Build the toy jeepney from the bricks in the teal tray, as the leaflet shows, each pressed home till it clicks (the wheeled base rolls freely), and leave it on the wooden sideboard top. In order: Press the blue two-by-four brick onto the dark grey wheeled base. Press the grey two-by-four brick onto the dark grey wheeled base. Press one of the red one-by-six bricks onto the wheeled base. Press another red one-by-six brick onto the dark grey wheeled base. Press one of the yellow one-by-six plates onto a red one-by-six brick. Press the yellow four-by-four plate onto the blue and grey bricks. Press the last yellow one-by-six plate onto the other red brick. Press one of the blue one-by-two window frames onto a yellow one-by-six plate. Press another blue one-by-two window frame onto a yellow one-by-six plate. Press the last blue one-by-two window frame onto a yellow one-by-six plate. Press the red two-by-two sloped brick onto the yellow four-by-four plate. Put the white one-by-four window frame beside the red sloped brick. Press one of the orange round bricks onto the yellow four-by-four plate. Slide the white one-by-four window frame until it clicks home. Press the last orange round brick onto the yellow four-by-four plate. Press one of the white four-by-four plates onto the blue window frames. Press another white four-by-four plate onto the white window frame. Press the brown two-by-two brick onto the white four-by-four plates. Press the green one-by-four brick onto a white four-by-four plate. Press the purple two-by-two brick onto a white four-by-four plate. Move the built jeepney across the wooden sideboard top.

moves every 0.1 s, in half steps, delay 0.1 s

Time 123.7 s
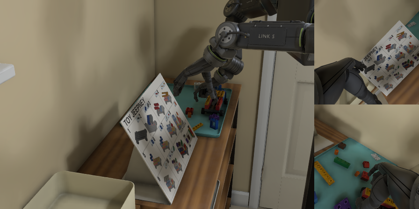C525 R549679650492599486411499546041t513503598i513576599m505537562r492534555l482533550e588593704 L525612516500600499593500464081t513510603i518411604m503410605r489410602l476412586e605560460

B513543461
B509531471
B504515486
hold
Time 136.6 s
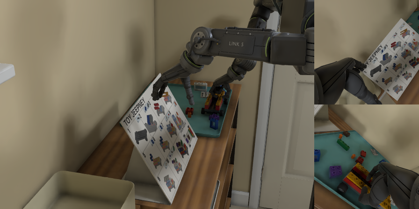C525 R566679663500600500405500530008t514525590i515554592m505536562r492533555l482533550e617579697 L512613510500600500588500453081t513510603i518411604m503410605r489410602l476412586e585560446

Rt500502500i500495500
Ri500495500
Rt500502500
Rt500502500
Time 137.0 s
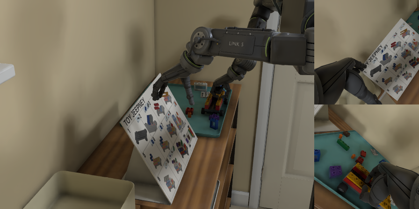C525 R566679663500600500405500530002t514528590i515548592m505536562r492533555l482533550e617579697 L512613510500600500588500453081t513510603i518411604m503410605r489410602l476412586e585560446

Rt500503500i500499500
Rt500501499i500498499
Rt501504497i501495497m500500499r500501498l500500499
R501504498t500501500i500499500m500500501r500501500l501500500
R501508498500498500500t501504499i501497499m500500499r500500499l500500499
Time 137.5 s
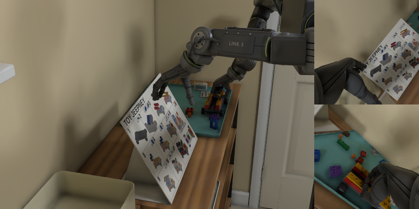C525 R566679663500600500405500530000t515531589i516546591m505536562r492534555l482533550e617579697 L512613510500600500588500453081t513510603i518411604m503410605r489410602l476412586e585560446

R501512498t500500502i500503502m500500501r500500501l500500501
R501514498
R501514498i499503501r500500501
R503516499
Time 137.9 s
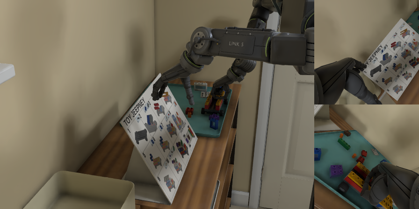C525 R566681662500600500404500529000t515532590i516545590m505536562r492534555l482533550e616581697 L512613510500600500588500453081t513510603i518411604m503410605r489410602l476412586e585560446

R504518502i499503503
R504522502i499504505
R504524502i498505505
R504524502501500498500i498505506
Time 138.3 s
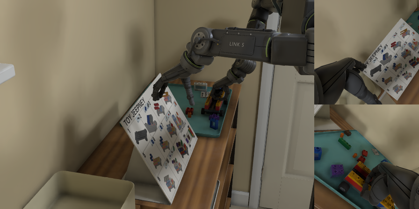C525 R566683662499600500404499529000t515532590i516545588m505536562r492534556l482533550e614582697 L512613509500600500588500453081t513510603i518411604m503410605r489410602l476412586e585560446

R504524502t500501500i499504505
R503520503t500502500i500500501m500500498r500500498l500500498
R503512503
R503504503m500500497r500500498
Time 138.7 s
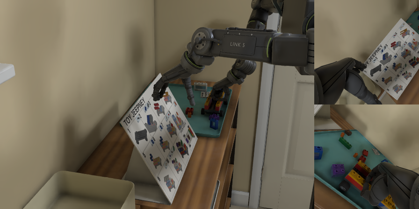C525 R566683662499600500404499529000t515533588i516546589m505536562r492534555l482533550e614582697 L512613509500600500588500453081t513510603i518411604m503410605r489410602l476412586e585560446

R503498503r500500498l501500498
R503494503
R502492501t500502500i500499501m500500499
Rt500503499i500498500r500501499
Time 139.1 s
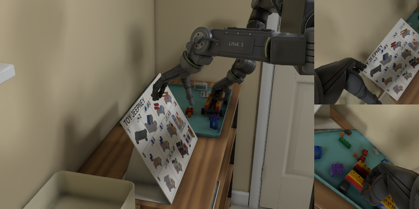C525 R566683662500600500404500529000t515533589i516546590m506536559r492534553l482533547e615582697 L512613510500600500588500453081t513510603i518411604m503410605r489410602l476412586e585560446

R501494498t500504499i500497499m500500498r500501498l500501499
Rt500502500i500499500m500500497l500500498
Rt500501500l500500498
R502498501t500501500l500500499
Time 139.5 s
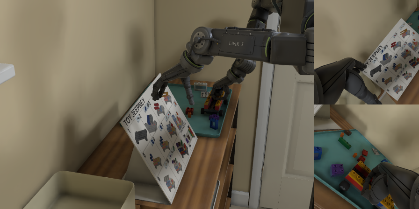C525 R566682662500600500404500529000t515534589i516546591m506536557r492535551l482534546e615581697 L512613510500600500588500453081t513510603i518411604m503410605r489410602l476412586e586560446

Rm500501500
Rl500500501
Rm500500501r500500501
Rm500500502
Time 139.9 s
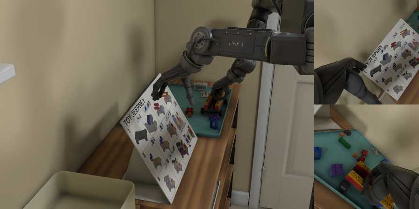C525 R566682662500600500404500529000t515534590i516546591m506537556r492535550l482534545e615581697 L512613510500600500588500453081t513510603i518411604m503410605r489410602l476412586e586560446

Rt500498500i500502500r500500502l500500501
Rt499493501i499506501m500500504r500499502l501499502
Rt500490501i499508501m500500504r500498503l501499503
Ri499507500m500499503r500499503
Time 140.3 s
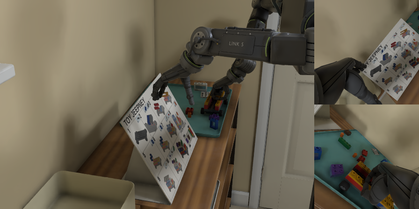C525 R566682662500600500404500529000t515532590i516548591m506537559r492534552l482533547e615581697 L512613510500600500588500453081t513510603i518411604m503410605r489410602l476412586e585560446

Rm500500502
Rt500498500l500500501
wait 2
R503498499
R503494499
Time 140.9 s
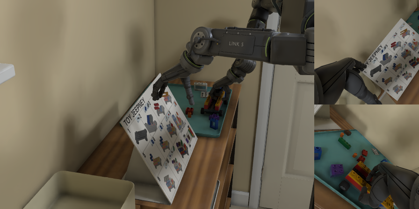C525 R566682662500600500404500529009t515524591i515555591m506537562r492533555l482532550e615581697 L512613510500600500588500453081t513510603i518411604m503410605r489410602l476412586e585560446

R503482499
R501468498500498500500
R497454483500490500500
R495448469500482500500
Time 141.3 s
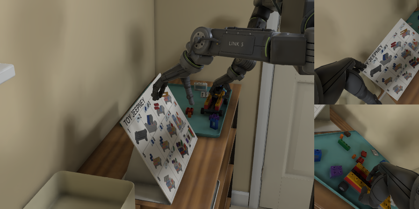C525 R566678662500600500404500529009t515524591i515555591m506537562r492533555l482532550e617580697 L512613510500600500588500453081t513510603i518411604m503410605r489410602l476412586e585560446

R492460456500474500500
R490480451499470502500
R489498457499472502500
R492506465500478500500
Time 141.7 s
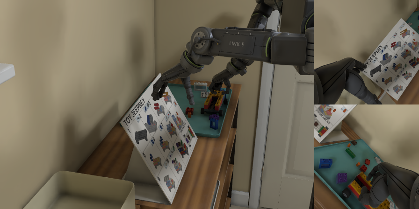C525 R564672655500600500401500513009t515524591i515555591m506537562r492533555l482532550e619577698 L512613510500600500588500453081t513510603i518411604m503410605r489410602l476412586e585560446

R497506479500488500500
hold
hold
hold
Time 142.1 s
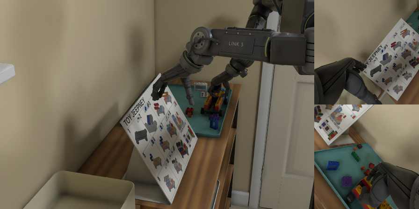C525 R563673651500600500400500506009t515524591i515555591m506537562r492533555l482532550e617579697 L512613510500600500588500453081t513510603i518411604m503410605r489410602l476412586e585560446

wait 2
Rt500498503i500503505m499500503
Rt500489511i500514512m499503519
Rt501476514i502526513m499523537
Rt500472509i503526507m500544537
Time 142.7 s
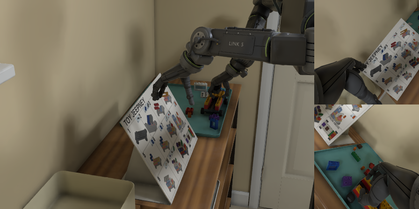C525 R563673651500600500400500506021t515517598i514565601m505537575r492533555l482532550e617579698 L512613510500600500588500453081t513510603i518411604m503410605r489410602l476412586e585560446

Rt498477502i505518501m500547522
Ri504508498m502532505
Rm501514500
hold
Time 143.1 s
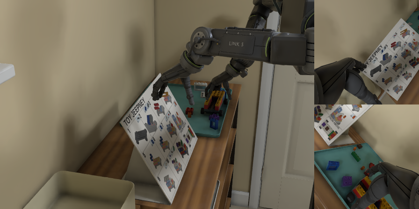C525 R563673651500600500400500506081t513491604i519587605m505587605r492533555l482532550e617579698 L512613510500600500588500453081t513510603i518411604m503410605r489410602l476412586e585560446

Rm500502500
hold
R503498499500498500500t500507501i500499500m500498500
R500488496500496500500t500512501i500494500m500492500
R499478488500490500500t500515501i501491500m500488500
R496476476500480500500t499512500m500488500
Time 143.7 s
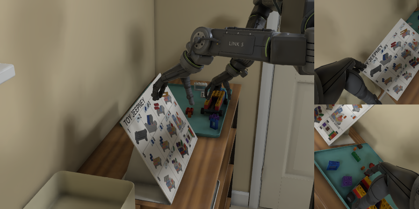C525 R563673651500600500400500505075t513496604i519582606m505586605r492533555l482532550e617579698 L512613510500600500588500453081t513510603i518411604m503410605r489410602l476412586e585560446

R493482464500470500500t499512500i500492499m500488500
R490488456500462500500t500513500i500491500m500488500
R490494451499460502500t500512500i500490500m500488500
R490496451499458502500t500504500i500489500m500488500
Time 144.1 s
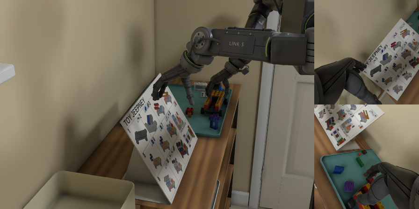C525 R562670645500600500401500489046t512512605i520571606m505571605r492533555l482532550e617578698 L512613510500600500588500453081t513510603i518411604m503410605r489410602l476412586e585560446

R490498451500458500500t500503500i500493500m500495500
R490500451500458500500t500503500i500494500m500495500e461508493
R490504451500460500500t500505499i500497499m500498499e455508492
R490512451498460499500t500501500m500498500
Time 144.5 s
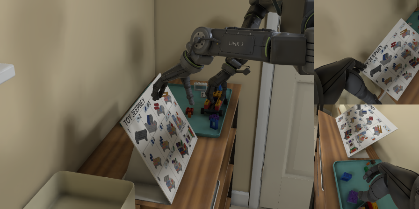C525 R559669637500600500407500464029t512519605i520560606m505560605r492533555l482532550e612580697 L512613510500600500588500453081t513510603i518411604m503410605r489410602l476412586e585560446

R490520451498460499500t500501500i500499500
R492534456498464499500t500499500
R494546464500470500500
R498548477500478500500
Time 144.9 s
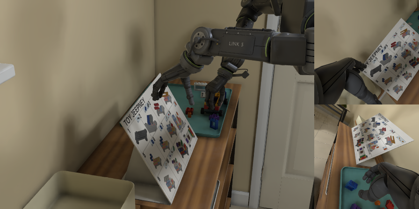C525 R557673628500600500418500442025t512521604i520558605m505559605r492533555l482532550e602583695 L512613510500600500588500453081t513510603i518411604m503410605r489410602l476412586e586560446

R500542487
R500526496
R501512498499498502500
hold
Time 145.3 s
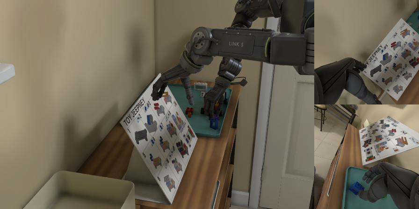C525 R556681625501600500424500435025t512520604i520558606m505559605r492533555l482532550e597588692 L512613510500600500588500453081t513510603i518411604m503410605r489410602l476412586e586560446

hold
hold
R500510500
R499520502501502498500
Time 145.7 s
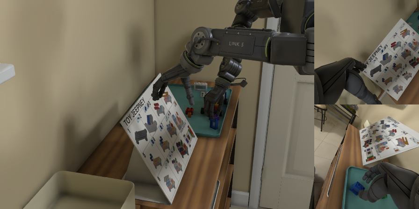C525 R556681625500600500425500434025t512520604i520558606m505559605r492533555l482532550e597588692 L512613510500600500588500453081t513510603i518411604m503410605r489410602l476412586e586560446

R499526502
R500524500
hold
hold
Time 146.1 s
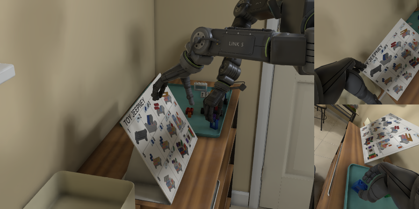C525 R556686625501600500424501435025t512520604i520558606m505559605r492533555l482532550e596590691 L512613510500600500588500453081t513510603i518411604m503410605r489410602l476412586e586560446

hold
R502500501
hold
Rt500502500i500496500m500497500
Rt500504500i500494500m500495500
Rt500504500i500494500m500495500
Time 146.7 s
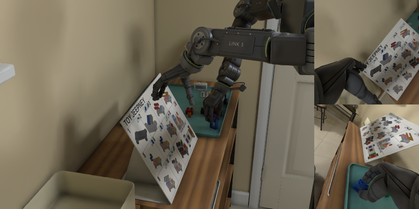C525 R556686625501600500424500435023t512521604i520556606m505557605r492533555l482532550e596591691 L512613510500600500588500453081t513510603i518411604m503410605r489410602l476412586e586560446

Rt500504500i500494500m500494500
Rt500504500i500494500m500495500
Rt500504500i500494500m500494500
Rt500502499i500497499m500498499
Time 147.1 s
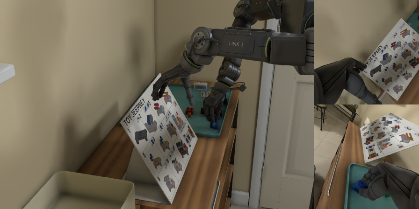C525 R556686625501600500424500435013t512524605i520550606m505551606r492533555l482532550e596591691 L512613510500600500588500453081t513510603i518411604m503410605r489410602l476412586e586560446

Rt501509498i499496498m500496498r500501499l500501499
Rt502516495i498494497m500494497r500500497l500500498
Rt502518494i498493497m499493496
R503496499t502518494i498491497m499492496l501500498
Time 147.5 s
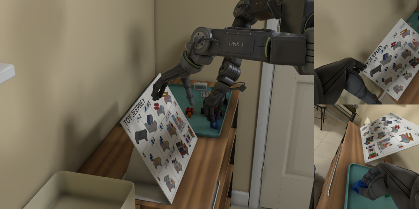C525 R556686625501600500424500435011t513526604i520549606m506550605r492534553l482533548e596591691 L512613510500600500588500453081t513510603i518411604m503410605r489410602l476412586e586560446

R503482499t502517495r500500498l501501498
R502462501500504500500i498490497r500500498
R500434509500510500500m500492497r500500498l500500498
R498412519500520500500e537448524
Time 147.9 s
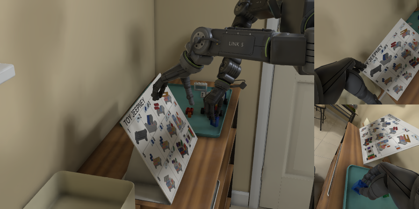C525 R556682625501600500423501436011t513526605i519549606m505550605r492533551l483533546e596589691 L512613510500600500588500453081t513510603i518411604m503410605r489410602l476412586e586560446

R499414530500530500500t501517494i499490496r500500498l500500498e546448524
R497426540500536500500
R498448547500540500500
R497464549500542500500r499501499l500501499
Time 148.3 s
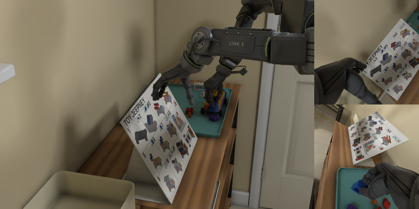C525 R555667631501600500413500451010t512526605i520548606m505550606r492533549l482533544e604581695 L512613510500600500588500453081t513510603i518411604m503410605r489410602l476412586e586560446

R497480549500544500500
R495488548500544500500
R495494548502542501500
R494496550502542501500t503517494i498491497r500501499l500501499
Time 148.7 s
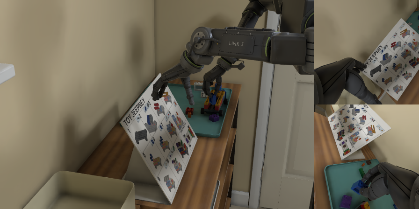C525 R554664640501600500403501475010t512526604i520548606m505550606r491534548l482534544e612578697 L512613510500600500588500453081t513510603i518411604m503410605r489410602l476412586e585560446

R496500551502542501500
R497502549500542500500
R497502549501542503500
R497504549501542503500
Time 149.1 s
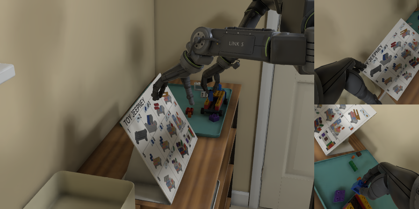C525 R553664649501600500400501501010t513526604i520549606m505550606r491535547l482535543e615577698 L512613510500600500588500453081t513510603i518411604m503410605r489410602l476412586e585560446

R497508545502538501500
R498512539500534500500
R498518528500524500500
R499522517500516500500
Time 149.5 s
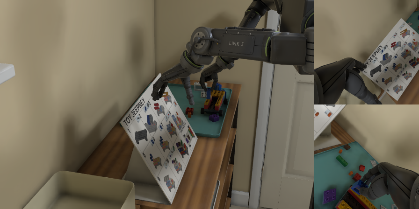C525 R553666657500600500403500524010t513526604i520549606m505550606r491535547l482535543e616577698 L512613510500600500588500453081t513510603i518411604m503410605r489410602l476412586e585560446

R501518507
hold
hold
hold
